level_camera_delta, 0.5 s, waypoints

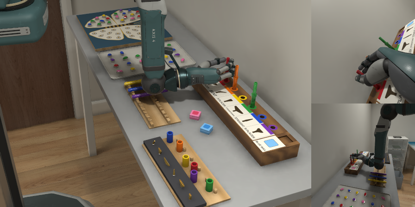R 216 628 1195, 72 -10 69, 69 -2 -72, 15, tips 14 32 125, 20 62 125, 3 62 125. Base. Camera 747, 0 55 84, 100 1 0

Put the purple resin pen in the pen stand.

R468474489493501530501t500500500i501500500m501500500
